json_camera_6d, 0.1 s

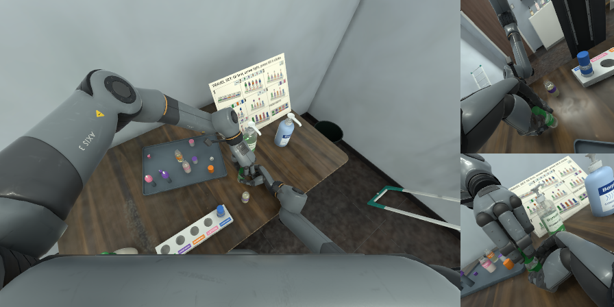R 53 95 758, -91 15 38, 9 -84 54, 22, tips 16 27 123, 25 65 124, 6 65 124, -14 43 56. L 43 68 717, -1 57 82, -70 -59 40, 14, tips 17 -34 123, 25 -62 124, 6 -66 124, -13 -42 57. Base. Head 0 57. Camera 726, 0 -54 -84
{"right": {"position": [0.053, 0.095, 0.758], "rotation": [-0.399, -0.526, -0.751, 0.087, -0.837, 0.540], "gripper": 0.022, "thumb": [0.016, 0.027, 0.123], "index": [0.025, 0.065, 0.124], "middle": [0.006, 0.065, 0.124], "ring": [-0.014, 0.043, 0.056]}, "left": {"position": [0.043, 0.068, 0.717], "rotation": [-0.715, 0.570, -0.405, -0.699, -0.594, 0.397], "gripper": 0.014, "thumb": [0.017, -0.034, 0.123], "index": [0.025, -0.062, 0.124], "middle": [0.006, -0.066, 0.124], "ring": [-0.013, -0.042, 0.057]}, "base": [0.000, 0.000, 0.000], "head": [-0.002, 0.994]}

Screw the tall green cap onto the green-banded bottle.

{"right": {"position": [0.053, 0.096, 0.758], "rotation": [-0.399, -0.525, -0.751, 0.085, -0.837, 0.540], "gripper": 0.007, "thumb": [0.021, 0.059, 0.110], "index": [0.024, 0.048, 0.118], "middle": [0.006, 0.049, 0.118], "ring": [-0.013, 0.043, 0.056]}, "left": {"position": [0.043, 0.067, 0.717], "rotation": [-0.765, 0.524, -0.375, -0.644, -0.636, 0.425], "gripper": 0.001, "thumb": [0.017, -0.035, 0.122], "index": [0.025, -0.062, 0.124], "middle": [0.006, -0.066, 0.124], "ring": [-0.013, -0.041, 0.057]}, "base": [0.000, 0.000, 0.000], "head": [-0.002, 0.993]}
